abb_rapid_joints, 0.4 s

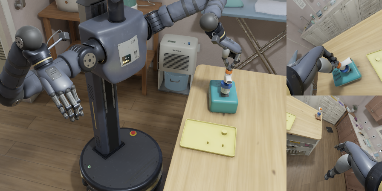R joints 12 89 44 102 94 -109 12, 350 -499 350, 0 0 -100, 100 0 0, 96, tips 15 -12 123, 21 106 124, 4 106 125, -13 107 122, -28 104 102. L joints 124 40 -105 111 80 -97 104, 523 192 227, 4 -1 -100, -78 -62 -2, 0, tips 15 -42 123, 23 -49 125, 6 -48 124, -9 -40 58, -21 -40 53. Torso joints 623. Base. Camera 1016 -874 966, -53 57 -62, 73 68 -1
T_ROB_R: MoveAbsJ [12.4,89.5,44.2,102.1,93.8,-109.3,12.5], vmax, fine, tool0;
T_ROB_R: g_MoveTo 96.0;
T_ROB_R: Set_thumb [14.9,-12.0,123.1];
T_ROB_R: Set_index [21.1,105.6,124.2];
T_ROB_R: Set_middle [3.9,106.3,125.3];
T_ROB_R: Set_ring [-12.6,106.7,121.6];
T_ROB_R: Set_little [-28.2,104.4,102.2];
T_ROB_L: MoveAbsJ [124.2,40.0,-105.3,111.0,79.5,-96.6,104.3], vmax, fine, tool0;
T_ROB_L: g_MoveTo 0.0;
T_ROB_L: Set_thumb [14.6,-42.4,123.2];
T_ROB_L: Set_index [22.7,-49.3,125.0];
T_ROB_L: Set_middle [5.7,-47.9,124.0];
T_ROB_L: Set_ring [-9.4,-40.3,58.3];
T_ROB_L: Set_little [-21.3,-40.3,52.7];
Set_torso [622.8];
Set_base [0.0,0.0,0.0];

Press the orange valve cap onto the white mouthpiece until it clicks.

T_ROB_R: MoveAbsJ [12.4,89.9,44.2,101.9,94.1,-109.2,12.6], vmax, fine, tool0;
T_ROB_L: MoveAbsJ [124.7,39.7,-104.7,109.9,81.4,-98.2,102.5], vmax, fine, tool0;
T_ROB_L: Set_thumb [17.3,-57.2,117.3];
T_ROB_L: Set_index [21.0,-42.6,122.2];
T_ROB_L: Set_middle [5.3,-42.0,121.1];
T_ROB_L: Set_ring [-10.4,-41.3,56.4];
T_ROB_L: Set_little [-21.2,-41.3,50.9];
Set_torso [621.7];
Set_base [-0.1,0.0,0.0];
